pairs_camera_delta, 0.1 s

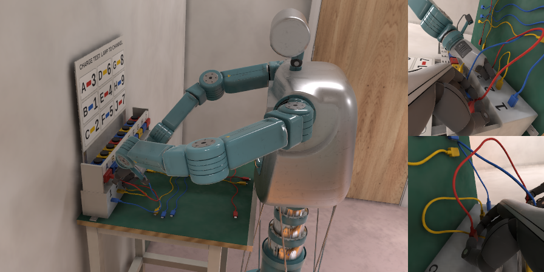R -288 171 1445, -68 62 40, -11 44 -89, 3, tips 21 34 107, 18 59 108, 7 46 63. L -287 140 1305, -60 67 45, -20 42 -89, 1, tips 20 -35 106, 18 -60 108, 7 -43 74. Base. Camera 847, 5 -90 -43

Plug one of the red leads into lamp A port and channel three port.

R: position x=-2 y=+0 z=+2 rotation rx=+0.0 ry=+0.1 rz=-0.1 grip=-3 thumb thumb_x=-1 thumb_y=+18 thumb_z=-10 index index_x=+4 index_y=-16 index_z=-10 middle middle_x=+0 middle_y=-1 middle_z=+0 | L: position x=-9 y=-3 z=+2 rotation rx=+0.1 ry=-0.2 rz=+0.5 grip=+1 thumb thumb_x=-12 thumb_y=+1 thumb_z=+2 index index_x=+0 index_y=+0 index_z=-1 middle middle_x=+0 middle_y=+0 middle_z=-1 | base forward=+0 left=+0 turn_left=+0.0
